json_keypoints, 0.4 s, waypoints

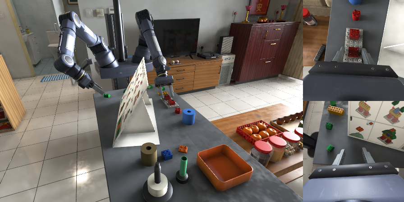R 548 -303 106, -1 65 -76, 100 1 0, 54. L 648 68 29, 64 -9 -76, -15 -99 0, 54. Base. Camera 1441 -416 483, -80 38 -47, 44 90 -2
{"right": {"points": [548.8, -380.7, 197.9, 511.0, -303.6, 106.3, 584.7, -302.6, 106.4]}, "left": {"points": [570.8, 79.4, 120.6, 642.6, 32.0, 29.2, 653.3, 104.8, 29.5]}, "base": [0.0, 0.0, 0.000]}

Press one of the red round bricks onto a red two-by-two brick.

{"right": {"points": [460.7, -269.4, 216.4, 461.2, -183.8, 124.6, 527.7, -215.7, 124.8]}, "left": {"points": [611.4, 188.2, 217.2, 677.9, 126.7, 130.4, 701.7, 196.3, 130.5]}}
